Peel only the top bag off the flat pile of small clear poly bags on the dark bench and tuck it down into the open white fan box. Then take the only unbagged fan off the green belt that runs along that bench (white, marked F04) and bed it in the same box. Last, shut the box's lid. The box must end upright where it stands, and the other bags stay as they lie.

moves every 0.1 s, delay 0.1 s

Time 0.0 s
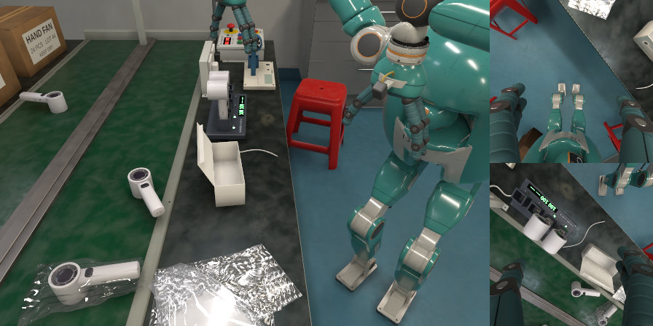C539 R491576478500600499569500428126t500425646i512574647m488574647e546528527 L564589385500600500431500572126t500575645i512426647m488426647e625543343

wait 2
R499502501499501500500
R497506503499503499500e494509506
R496511504498504498500e489516509
R495515503497506497500e487520511
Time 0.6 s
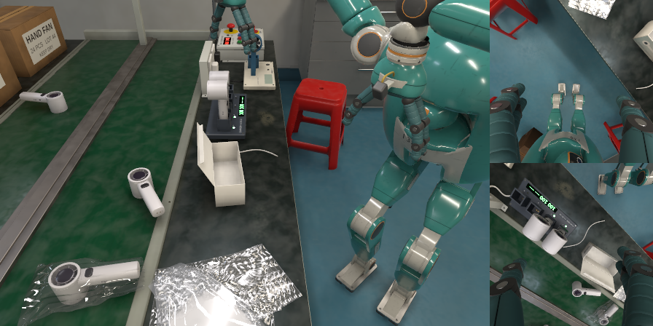C539 R490577478500600499568499426126t500425646i512574647m488574647e545529529 L564588385500600500431500572126t500575645i512426647m488426647e625543343

R494519501497507497500e484525511
R494523497497507496500e480530509
R494526491497507495500e476534505
R494528483498506496500e473536499
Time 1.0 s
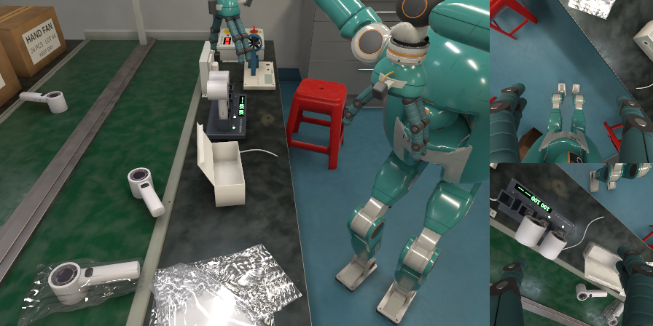C539 R488585479505600493560492420126t500425646i512574647m488574647e538540533 L564589385500600500431500572126t500575645i512426647m488426647e625543343

R496529475499505496500e471539493
R498527467499504497500
R500523459500503498500e471534477
R503519454501502499500e471531469
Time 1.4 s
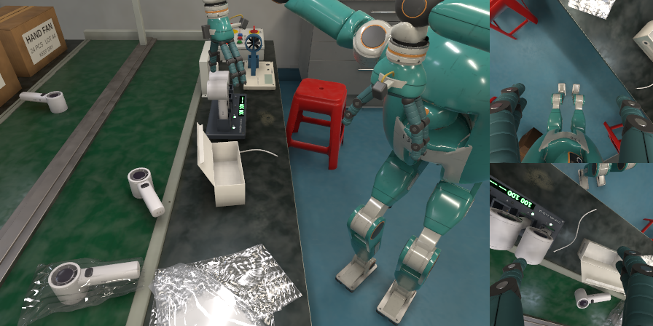C539 R486597468510599490553486416126t500425646i512574647m488574647e526557530 L564589385500600500431500572126t500575645i512426647m488426647e625543343

R506513449502501501500e474526464
R509508447502500503500e478520461
R512503448502500504500e482512458
R513499451501499505500e486507459
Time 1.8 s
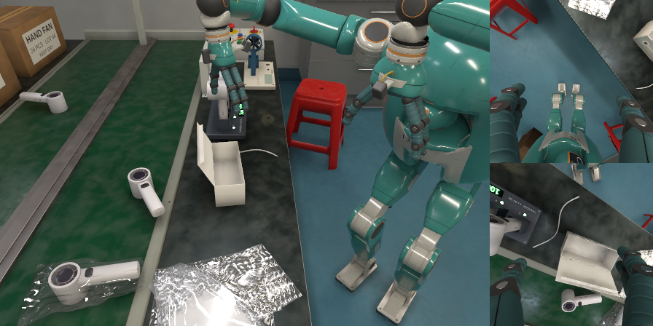C539 R488603446509599492551489415126t500425646i512574647m488574647e514568515 L564588385500600500431500572126t500575645i512426647m488426647e625543343

R514495455501499506500e489504463
R514494462501499506500e493501467
R512494469500499506500e495498473
R509495477500500505500
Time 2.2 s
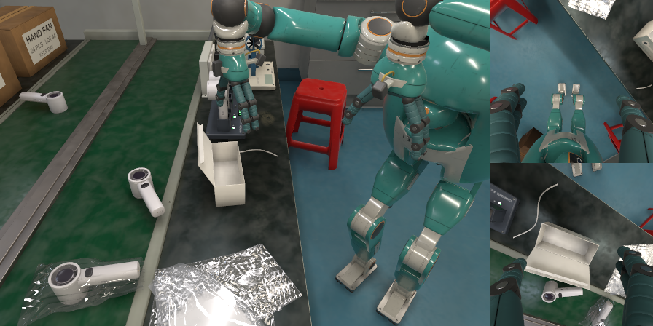C539 R494601426501600495553495415126t500425646i512574647m488574647e509570497 L564588385500600500431500572126t500575645i512426647m488426647e625542343

R506495486500500503500
R503498494
R501500498
hold
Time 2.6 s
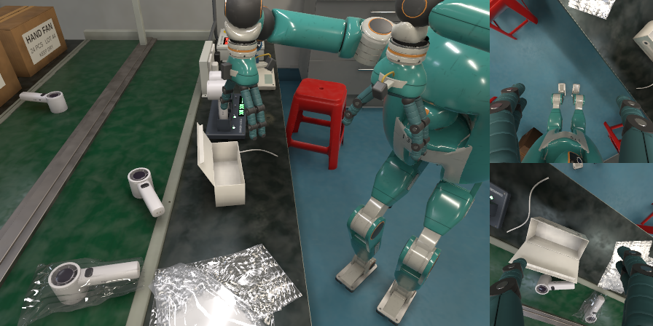C539 R496600419496600495553498415126t500425646i512574647m488574647e508570491 L564588385500600500431500572126t500575645i512426647m488426647e625543343

R500500500
hold
R500501498t500508500i500492500m500492500 L502500498
R501502494500501500500t500512500i500488500m500488500e499496496 L506500495
R502505485499502501500t500511500i500489500m500489500e499494491 L513500489
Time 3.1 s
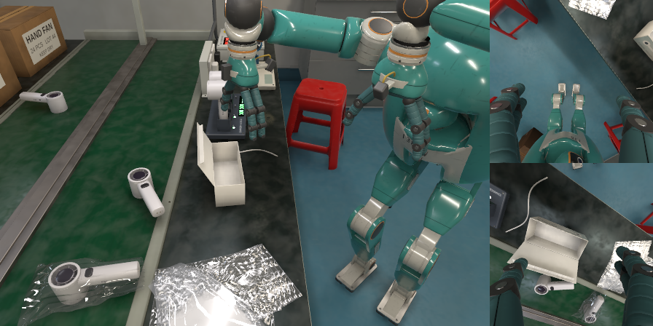C539 R497600419496600495553498415123t500429646i512569647m488569647e508570490 L565589385500600500431500572126t500575645i512426647m488426647e625543342

R503508475499503501500t500509499i500490499m500490499e500493484 L521500482
R504511466499505501500t500507500i500489500m500489500e500495473 L530500476
R505513459499506501500t500506500i500489500m500489500e501500466 L536500470
R506516454498506501500t500506500i500488500m500488500 L540501466
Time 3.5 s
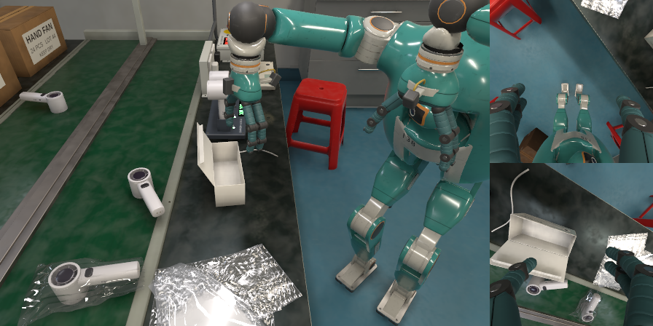C539 R498604406495600494548498412097t500441646i512555647m488555647e508567483 L575589376500600500431500573126t500575645i512426647m488426647e634543336

R505516453498506502500t500507500i500489500m500489500 L541499466
R505518455498506502500t500507500i500489500m500489500 L541499467e548503486
R506522457498506502500t500508500i500488500m500488500 L539500468e548503490
R505524459498505501500t500508500i500495500m500495500 L532500474
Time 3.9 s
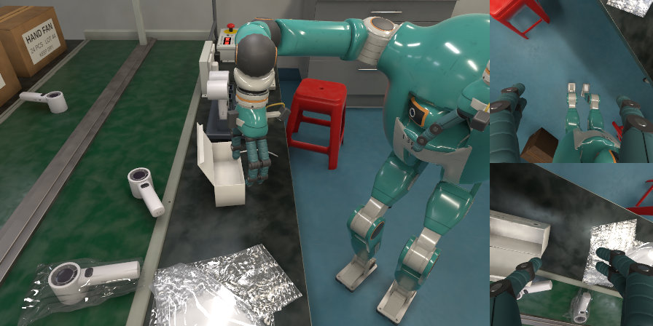C539 R500612386492599493539496408076t500449646i512542647m488542647e510570465 L593588361499600500431500572126t500575645i512426647m488426647e655546327

R504527462499505501500t500509500i500495500m500495500 L522501482
R504529465499504502500t500509500i500496500m500496500 L511500490
R504532467499503502500t500510500 L504500496
R503532469498503501500t500507499i500493499m500493499e516521472
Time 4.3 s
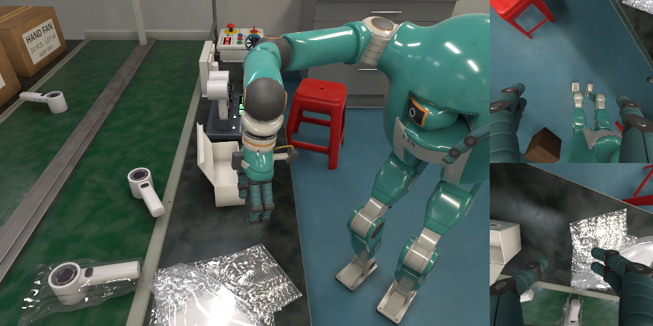C539 R502624369490599492533496406059t500459646i512535647m488535647e515576449 L602589354500600500431500572126t500575645i512426647m488426647e668548325

R503533471498503501500t500502500i500499500m500499500e517521473
R504534472499503501500t500501500
R504533473 L500500500
R503526477499502501500t500501500
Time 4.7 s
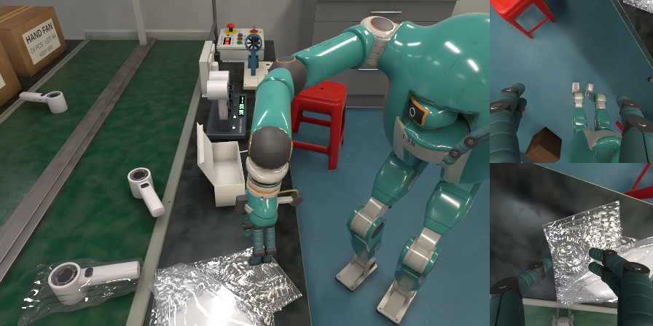C539 R503639356489599492528495404052t500464646i512533647m488533647e524584436 L601589354500600500431500572126t500575645i512426647m488426647e669548325

R501518485
R500510491
hold
hold
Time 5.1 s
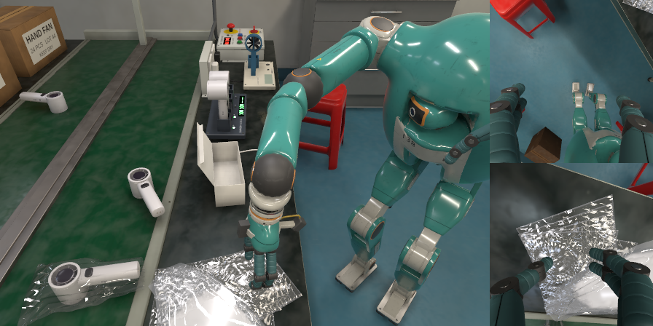C539 R504646350488599491527495404052t500465646i512533647m488533647e532587427 L602588354500600500431500572126t500575645i512426647m488426647e669548325

hold
hold
R500501500
R501503500
R501505500500501500500
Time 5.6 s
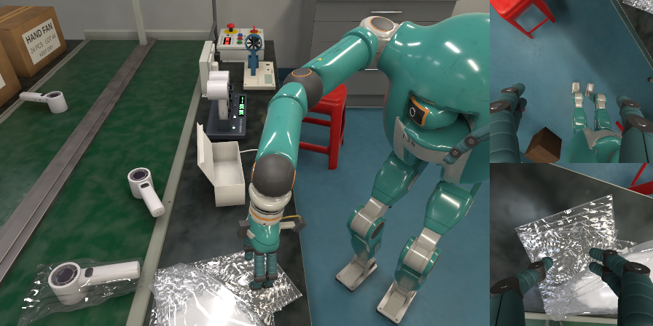C539 R504646350488599491527495404052t500465646i512533647m488533647e532587427 L602588354500600500431500572126t500575645i512426647m488426647e669548325

R501506499
R501506499
R501505500
R500505500
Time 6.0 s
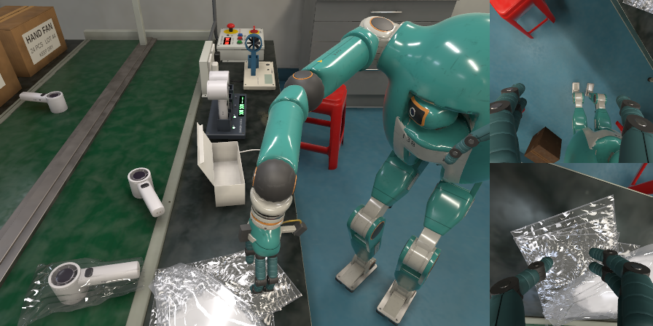C539 R504649350488599491526495404052t500465646i512533647m488533647e532589426 L602588354500600500431500572126t500575645i512426647m488426647e669548325

R500505500
R501505500
R501505500
R500505499500501500500
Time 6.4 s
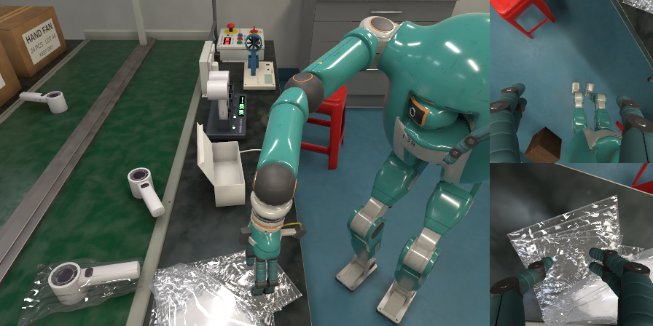C539 R504651350488599491526495404052t500465646i512533647m488533647e533590426 L602588354500600500431500572126t500575645i512426647m488426647e669548325

R500500500500500500500
hold
hold
hold
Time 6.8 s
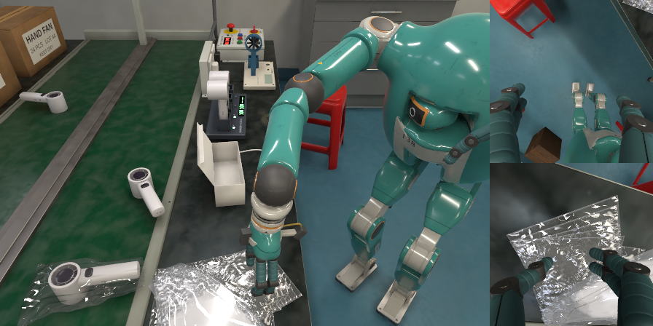C539 R505651350488599491526495404052t500465646i512533647m488533647e533590426 L602588354500600500431500572126t500575645i512426647m488426647e669548325

hold
hold
hold
R500501500
R500501500500501500500
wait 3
R500502499
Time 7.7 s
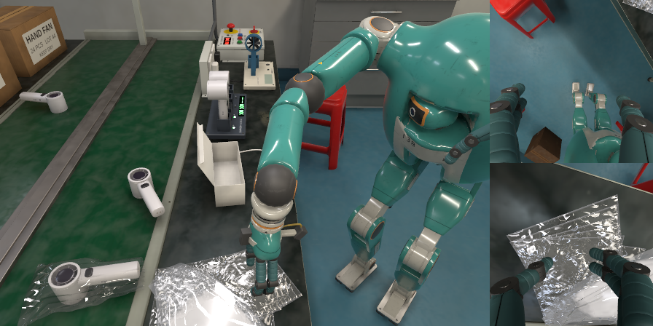C539 R504651350488599492525495403052t500465646i512533647m488533647e533590426 L602588354500600500431500572126t500575645i512426647m488426647e669548325

R500502499501500500500
hold
hold
Ri500501500
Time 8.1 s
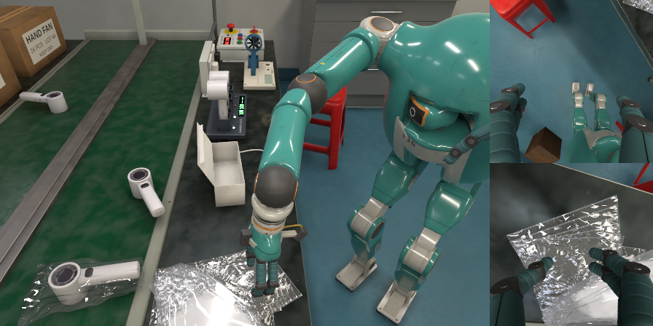C539 R505651349488599493525496403052t500465646i512533647m488533647e534590425 L602588354500600500431500572126t500575645i512426647m488426647e669548325

hold
Rt500504500i500496500m500495500
R499503500500499500500t500505500i500495500
Rt500505500i500495500m500495500
R500503500500499500500t500505500i500495500m500494500
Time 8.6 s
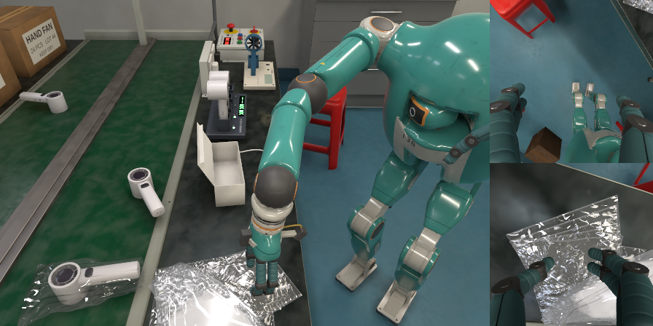C539 R504651349488599492526496404047t500467646i512531647m488530647e534590425 L602588354500600500431500572126t500575645i512426647m488426647e669548325

R500504500500499500500t500505500i500495500m500494500
R499504501500499500500t500505500i500495500m500494500
R499503501500498500500t500505500i500495500m500494500
Rt500505500i500495500m500494500
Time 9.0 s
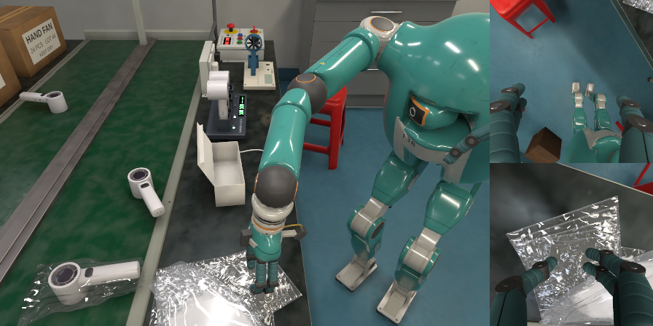C539 R504651349487599492528496404037t500471646i512528647m488523647e534590425 L602588354500600500431500572126t500575645i512426647m488426647e669548325

R500504501499499499500t500505500i500495500m500494500
R500504501499499499500t500505500i500495500m500494500
R500504500499499500500t500505500i500495500m500494500
R500503500499498500500t500505500i500495500m500494500
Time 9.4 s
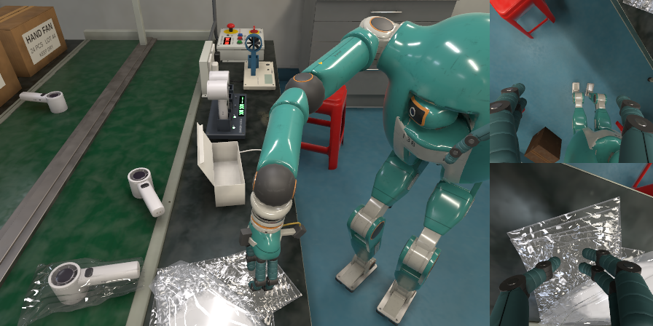C539 R504651350488599491529495405027t500476646i512523647m488517647e533590426 L602588354500600500431500572126t500575645i512426647m488426647e669548325

R500503500499498499500t500505500i500495500m500494500
R499504500498499499500t500505500i500495500m500494500
R500503500498499499500t500505500i500495500m500493499
Rt500505500i500495500m500493499
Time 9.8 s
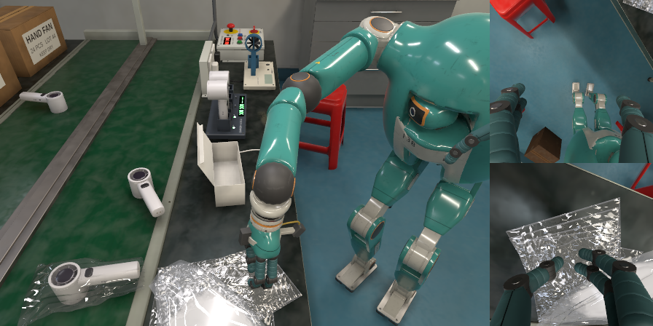C539 R504651350488599489531493405016t500481645i512518647m488511647e531590428 L602588354500600500431500572126t500575645i512426647m488426647e669548325

R500504500499500499500t500505500i500495500m500494500
Rt500505500i500495500m500494500
R500503500t500505500i500494500m500494500
Rt500505500i500494500m500494499
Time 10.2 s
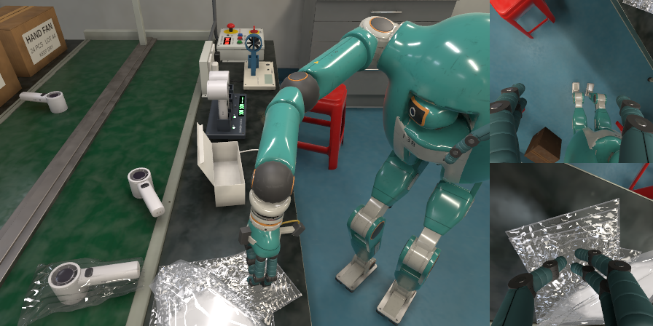C539 R504651350489599488532492406006t500485646i512512647m488505647e530591429 L602588354500600500431500572126t500575645i512426647m488426647e669548325

Rt500506500i500494500
R500504500t500501500i500494500
Ri500494499
Rt500500499i500493499
